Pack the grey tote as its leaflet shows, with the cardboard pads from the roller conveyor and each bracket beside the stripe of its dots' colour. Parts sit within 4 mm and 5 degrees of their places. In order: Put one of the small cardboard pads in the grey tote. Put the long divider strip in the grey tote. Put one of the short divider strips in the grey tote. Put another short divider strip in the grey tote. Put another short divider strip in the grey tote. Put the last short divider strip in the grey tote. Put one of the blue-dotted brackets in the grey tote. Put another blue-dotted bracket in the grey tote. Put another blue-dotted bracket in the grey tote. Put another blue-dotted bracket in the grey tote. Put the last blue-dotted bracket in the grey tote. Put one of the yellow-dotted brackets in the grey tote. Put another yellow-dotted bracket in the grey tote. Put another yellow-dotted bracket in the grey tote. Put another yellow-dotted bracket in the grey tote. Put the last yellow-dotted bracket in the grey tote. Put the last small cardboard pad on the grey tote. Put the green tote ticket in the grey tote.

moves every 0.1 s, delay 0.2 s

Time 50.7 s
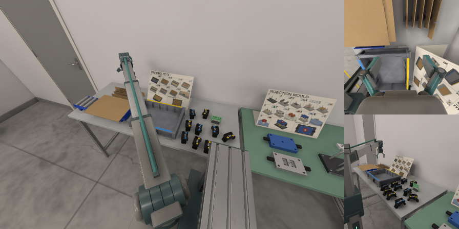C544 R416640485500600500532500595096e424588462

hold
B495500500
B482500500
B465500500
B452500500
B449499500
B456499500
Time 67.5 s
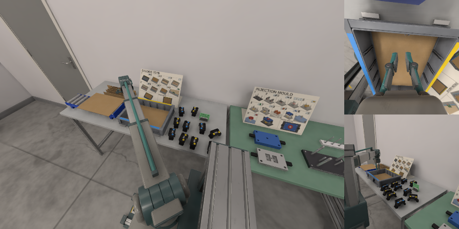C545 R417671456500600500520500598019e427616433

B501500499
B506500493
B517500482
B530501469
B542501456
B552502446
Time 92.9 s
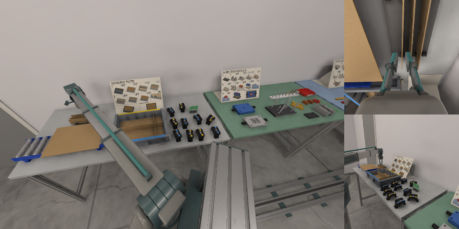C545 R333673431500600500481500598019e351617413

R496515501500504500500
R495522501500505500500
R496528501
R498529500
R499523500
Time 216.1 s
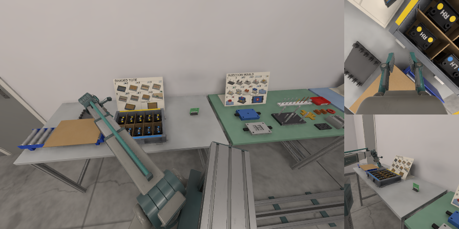C545 R375671419512592537577515439036e388619379

B432476557
B432479557
B433483556
B436486553
B441489548
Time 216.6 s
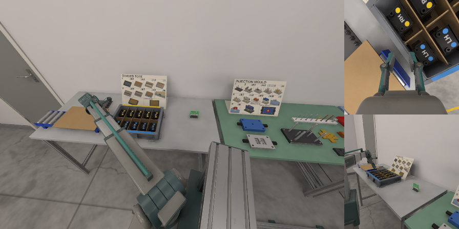C544 R381668418511592537579515440036e395617376

B448493543
B456496536
B465497529
B475499520
B486500512
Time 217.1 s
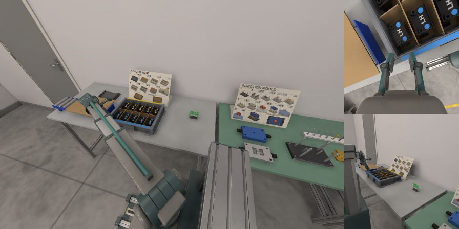C545 R377673419512592537577515438036e388622379

hold
hold
hold
hold
hold
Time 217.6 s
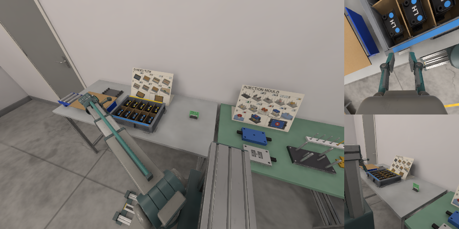C545 R378672421512592537576515437036e389620382

hold
hold
R495501501502497498500
R489502503504492495500
R478504505507484489500
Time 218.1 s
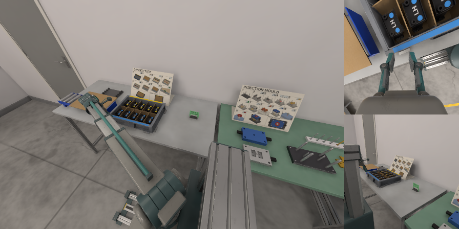C545 R379672421513592537576515437036e389620382

R469506507510478484500
R462507509512474480500
R458508510513472477500
R457507510513472474500
R456508510513473472500
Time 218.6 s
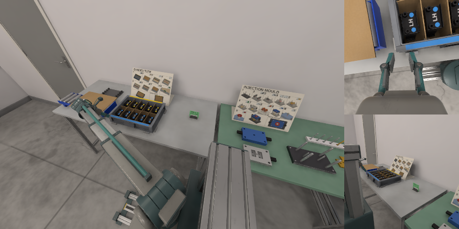C545 R366674424519582554594502465036e374627377

R456507510512474470500
R456507510512476469500
R456507510511478468500
R457508509511479467500
R456507509510481466500
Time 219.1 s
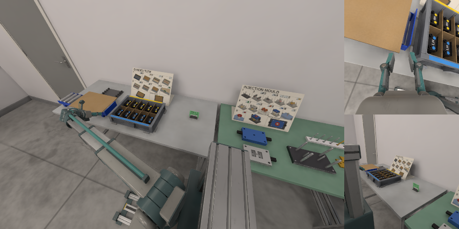C545 R347677428526560575593463498036e353641371

R456507509510483464500
R456507510510485463500
R456508509510487462500
R456507509509489462500
R456507509509491462500
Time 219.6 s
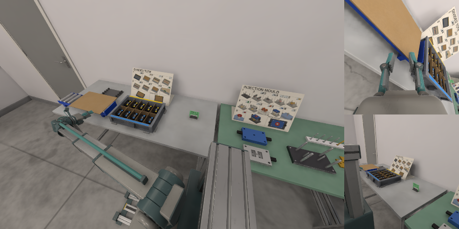C545 R329680432530533589560420509036e333657369

R457506509509494463500
R460507508508496464500
R469505506507498471500
R478504504505498479500
R488501502503499489500
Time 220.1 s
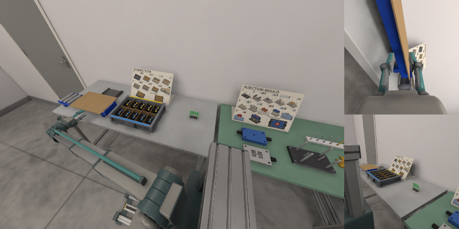C545 R311683436532505595510400502036e315674370

hold
hold
hold
R501500503
R502499507
R505498514
